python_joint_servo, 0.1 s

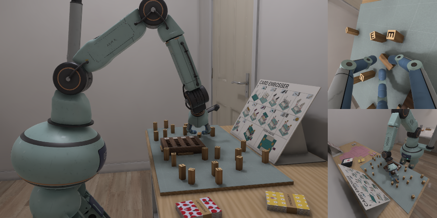R joints 4 39 112 82 44 29, 482 137 49, 21 67 -71, -21 -68 -71, 28, tips 0 -22 147, 19 12 147, -19 11 146. Torso joints 269. Base. Camera 189 -1007 364, 11 98 -18, 99 -12 -3
arm.servo_j([0.068, 0.688, 1.954, 1.438, 0.775, 0.515])
arm.gripper.move(0.028)
arm.move_thumb(0.000, -0.022, 0.147)
arm.move_index(0.019, 0.012, 0.147)
arm.move_middle(-0.019, 0.011, 0.146)
torso.move(0.269)
base.move(0.000, 0.000, 0.000)

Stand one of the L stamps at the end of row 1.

arm.servo_j([0.071, 0.724, 1.953, 1.487, 0.776, 0.457])
arm.move_index(0.019, 0.011, 0.147)
